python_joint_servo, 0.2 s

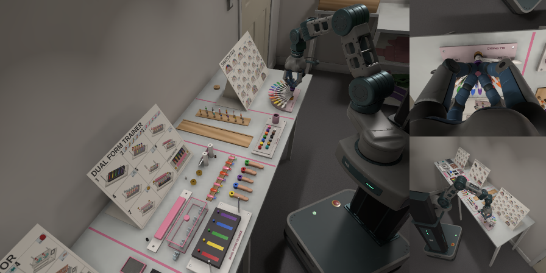R joints 110 -24 32 95 0 53 -81, 26 -575 892, 0 0 -100, 99 -10 0, 9, tips 0 -14 157, 15 0 158, 0 14 157, -14 0 157. Torso joints 580. Base. Camera 851 454 1721, -20 -71 -68, -93 36 -10
arm.servo_j([1.925, -0.415, 0.552, 1.657, 0.005, 0.932, -1.411])
arm.gripper.move(0.009)
arm.move_thumb(0.000, -0.014, 0.157)
arm.move_index(0.015, 0.000, 0.158)
arm.move_middle(0.000, 0.014, 0.157)
arm.move_ring(-0.014, 0.000, 0.157)
torso.move(0.580)
base.move(0.000, 0.000, 0.000)

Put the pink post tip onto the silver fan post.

arm.servo_j([1.925, -0.415, 0.555, 1.660, 0.005, 0.926, -1.411])
arm.gripper.move(0.000)
arm.move_thumb(0.000, -0.010, 0.155)
arm.move_index(0.009, 0.000, 0.155)
arm.move_middle(-0.002, 0.006, 0.153)
arm.move_ring(-0.006, 0.000, 0.153)
